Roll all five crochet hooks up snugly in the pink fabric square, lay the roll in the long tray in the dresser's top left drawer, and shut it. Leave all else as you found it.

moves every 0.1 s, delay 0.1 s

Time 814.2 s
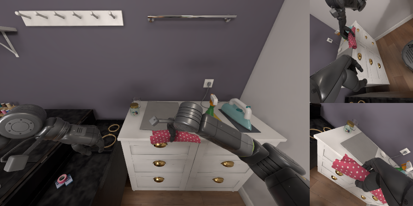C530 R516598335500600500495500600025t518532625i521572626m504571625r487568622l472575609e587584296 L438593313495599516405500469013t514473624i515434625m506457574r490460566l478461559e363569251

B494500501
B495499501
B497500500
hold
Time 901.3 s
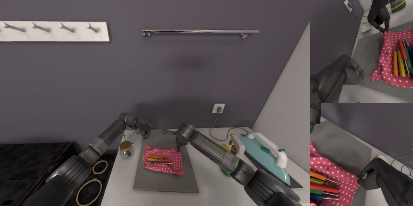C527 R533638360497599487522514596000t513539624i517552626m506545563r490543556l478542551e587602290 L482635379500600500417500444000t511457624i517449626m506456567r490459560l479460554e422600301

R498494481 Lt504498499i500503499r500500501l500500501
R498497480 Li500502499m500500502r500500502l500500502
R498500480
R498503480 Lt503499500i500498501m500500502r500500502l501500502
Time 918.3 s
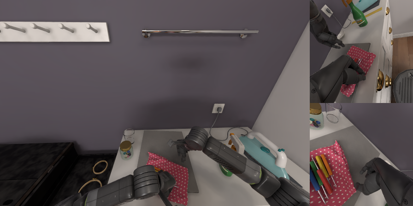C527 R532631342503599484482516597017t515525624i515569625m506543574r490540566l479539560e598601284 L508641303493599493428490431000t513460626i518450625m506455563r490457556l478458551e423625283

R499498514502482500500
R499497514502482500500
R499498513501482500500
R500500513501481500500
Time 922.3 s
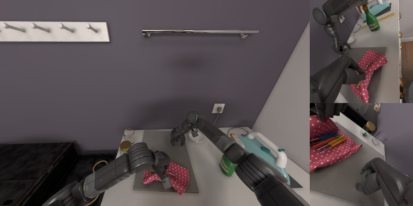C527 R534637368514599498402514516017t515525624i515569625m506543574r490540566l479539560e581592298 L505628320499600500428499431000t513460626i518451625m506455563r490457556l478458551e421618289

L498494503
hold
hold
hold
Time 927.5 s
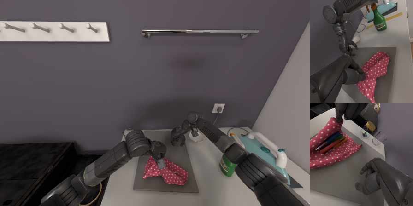C527 R534637368514599498402514516017t515525624i515569625m507543574r490540566l479539560e581592298 L502624329500600499429500430000t513460626i518451625m506455563r490457556l478458551e420614291

L502505488500500501500
L502506488
L502506488499500501500
L502506489499500501500
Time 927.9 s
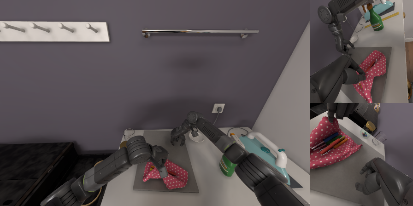C527 R534637368514599498402514516017t515525624i515569625m506543574r490540566l479539560e581592298 L503627324499600499428499430000t513460626i518451625m506455563r490457556l478458551e420616290

L503506489499501501500
L502506489499500501500
L502506489499500501500
L502507489499500501500
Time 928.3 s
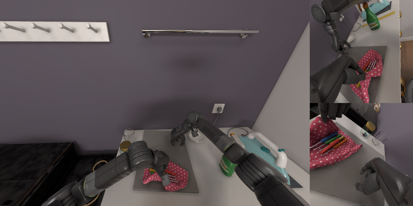C527 R534637368514599498402514516017t515525624i515569625m506543574r490540566l479539560e581592298 L504630320498600498428497430000t513460626i518451625m506455563r490457556l478458551e421618288

L502507489499500501500
L502507489499500501500
L502507489499500501500
L502507489499500501500
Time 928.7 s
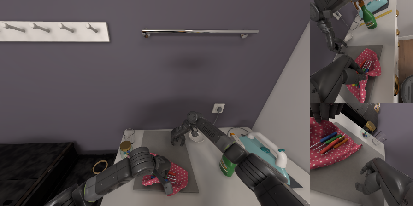C527 R534637368514599498402514516017t515525624i515569625m506543574r490540566l479539560e581592298 L505633315496600496428495430000t513460626i518451625m506455563r490457556l478458551e421620287

L502508490499500502500
L501509490499500502500
L501509491499500501500
L501508491498500501500
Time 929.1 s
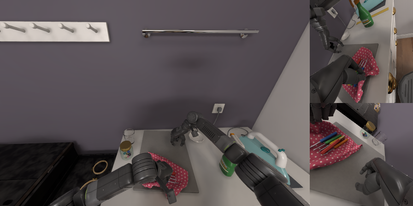C527 R534637368514599498402514516017t515525624i515569625m506543574r490540566l479539560e581592298 L506637311494600495429492431000t513460626i518451625m506455563r490457556l478458551e422622285

L502508491
L502508491499500501500
L500504494
hold
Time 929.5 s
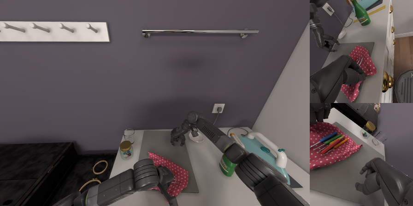C527 R534637368514599498402514516017t515525624i515569625m506543574r490540566l479539560e581592298 L507641308493599492429489431000t513460626i518451625m506455563r490457556l478458551e423624283

L499499499
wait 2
L500502497
L500505494
L500506493
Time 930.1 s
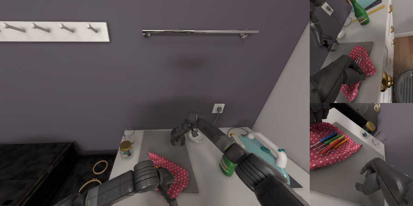C527 R534637368514599498402514516017t515525624i515569625m506543574r490540566l479539560e581592298 L507642307492599492429489431000t513460626i518450625m506455563r490457556l478458551e423624283

L500507493
L500507493
L500506493
hold
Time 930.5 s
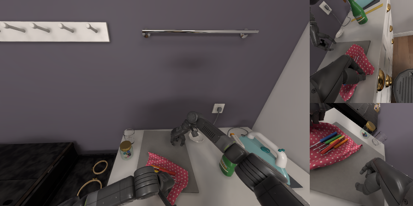C527 R534637368514599498402514516017t515525624i515569625m506543574r490540566l479539560e581592298 L507645304492599492429489431000t513460626i518450625m506455563r490457556l478458551e422626280

L500500498
hold
hold
Lt503483494i502513494m500500501
Lt502496498i499500499m500501505r500502504l501501503
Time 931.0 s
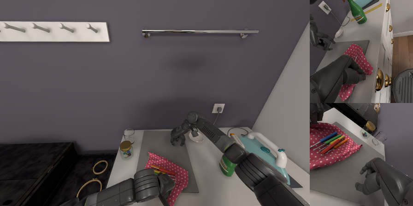C527 R534637368514599498402514516017t515525624i515569625m507543574r490540566l479539560e581592298 L507646303492599492429489431000t513460626i518451625m506455563r490457556l478458551e422626280

Lt501511499i496485501m500500506r500503508l501503505
Lt501517499i494481500m500502508r500501505l500502504
Lt502517499i496482499m500500507r500500503
Lt500509499i498492499m500501504r500500502l500500502
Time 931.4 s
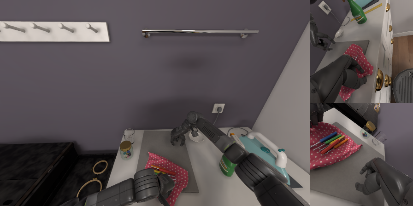C527 R534637368514599498402514516017t515525624i515569625m506543574r490540566l479539560e581592298 L507646303492599492429489431010t515471625i516435626m506457571r490459562l478461556e422626280

Lt500502500i499498500m500499502r500501503
Lm500500501r500500502
Lr500500502l501500502
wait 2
Ll500500501
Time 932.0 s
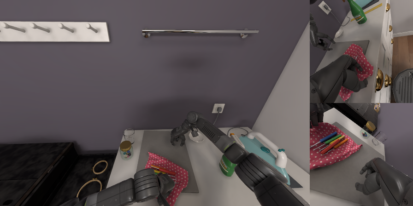C527 R534637368514599498402514516017t515525624i515569625m506543574r490540566l479539560e581592298 L507646303492599492429489431017t515476624i515430625m506457574r490460566l479461559e422626280

L500494499
L500485499
L499478500501501500500
L498475501e503490513
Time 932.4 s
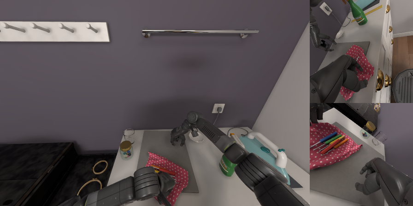C527 R534637368514599498402514516017t515525624i515569625m507543574r490540566l479539560e581592298 L508642303492599492429489431017t515476624i515430625m506457574r490460566l479461560e423626281

L495477506501501499500
L489480516501501498500
L484485526502501498500
L479489533503501497500
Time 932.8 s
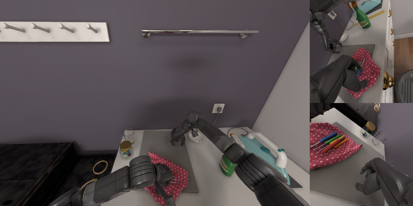C527 R534637368514599498402514516017t515525624i515569625m507543574r490540566l479539560e581592298 L504633309494600494427492432017t515476624i515430625m506457574r490460566l479461560e422622285

L478492536503502497500
L477492537503503497500
L479494536503502497500
L483498535502502497500
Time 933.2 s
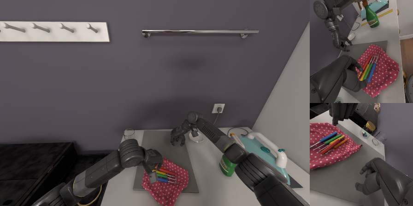C527 R534637368514599498402514516017t515525624i515569625m506543574r490540566l479539560e581592298 L495630324498600499425498434017t515476624i515430625m506457574r490460566l479461560e413617286

L487502535
L491505533501501499500
L494507533501501500500
L495508532
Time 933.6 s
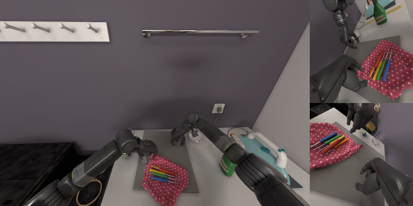C527 R534637368514599498402514516017t515525624i515569625m506543574r490540566l479539560e581592298 L491631338500600500424500436017t515476624i515430625m506457574r490460566l479461560e410614287

L494508533501501500500
L494508533
L495507530500501500500
L495506525500501500500
